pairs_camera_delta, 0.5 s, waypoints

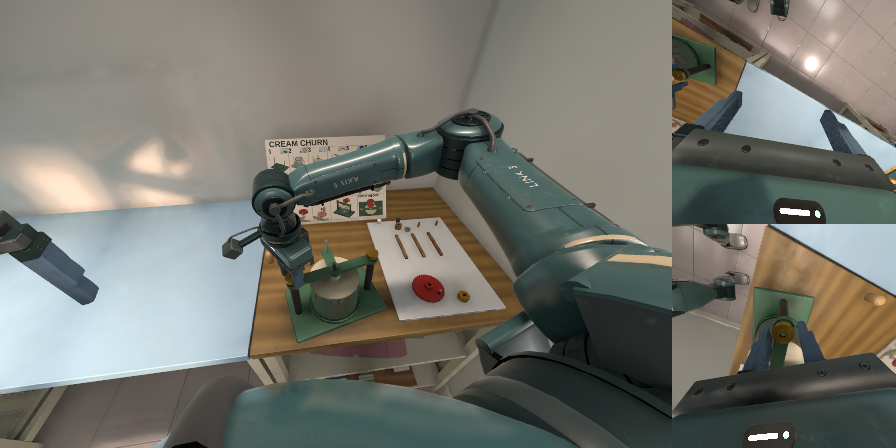R -94 111 478, 0 75 66, -69 -48 55, 36. L -323 87 219, 0 75 66, -91 27 -31, 110. Base. Camera 1410, 0 -75 -66

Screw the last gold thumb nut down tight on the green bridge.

R: position x=+0 y=+0 z=+0 rotation rx=-0.3 ry=-45.7 rz=-39.9 | L: position x=+0 y=+0 z=+0 | base forward=+0 left=+0 turn_left=+0.0
